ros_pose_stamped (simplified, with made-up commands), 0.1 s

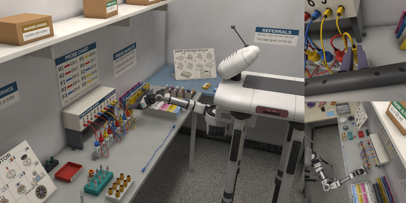R 886 -238 979, 88 20 -44, 22 -98 0, 11. Base. Camera 18 1495 1934, 34 -84 -43, -93 -38 0
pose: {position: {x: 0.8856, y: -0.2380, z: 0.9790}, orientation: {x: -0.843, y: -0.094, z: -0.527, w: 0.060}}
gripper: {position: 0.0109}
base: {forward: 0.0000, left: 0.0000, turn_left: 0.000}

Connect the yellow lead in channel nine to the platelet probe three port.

pose: {position: {x: 0.8847, y: -0.2381, z: 0.9721}, orientation: {x: -0.843, y: -0.094, z: -0.526, w: 0.060}}
gripper: {position: 0.0000}
base: {forward: 0.0002, left: 0.0000, turn_left: 0.000}
